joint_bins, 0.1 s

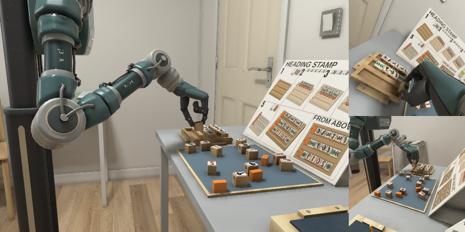R joints -3 29 -22 134 1 -78 36, 429 -127 75, 16 1 -99, 99 1 16, 11, tips 15 28 124, 15 63 125, 7 45 63, -10 42 57, -22 41 51. Torso joints 727. Base. Camera 196 -936 263, 19 96 -20, 98 -19 0

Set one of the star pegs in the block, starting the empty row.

128 128 128 128 128 128 128 0 128 128 128 128 128 128 128 128 128 128 128 128 128 128 128 128 128 128 128
